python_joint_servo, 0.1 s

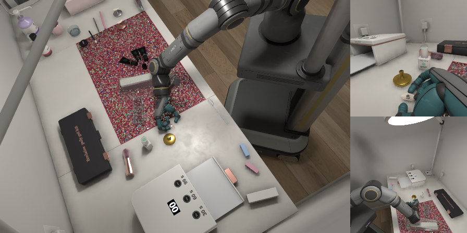R joints -54 64 -25 81 -79 -69 109, 346 437 749, -68 35 -64, 46 89 1, 13, tips 15 21 91, 15 57 91, 5 36 63. Torso joints 465. Camera 114 765 1602, 25 -38 -89, -94 -30 -14
arm.servo_j([-0.938, 1.120, -0.429, 1.418, -1.381, -1.206, 1.895])
arm.gripper.move(0.013)
arm.move_thumb(0.015, 0.021, 0.091)
arm.move_index(0.015, 0.057, 0.091)
arm.move_middle(0.005, 0.036, 0.063)
torso.move(0.465)

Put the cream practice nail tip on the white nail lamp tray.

arm.servo_j([-0.939, 1.125, -0.428, 1.416, -1.380, -1.205, 1.896])
arm.gripper.move(0.006)
arm.move_thumb(0.014, 0.026, 0.091)
arm.move_index(0.014, 0.053, 0.092)
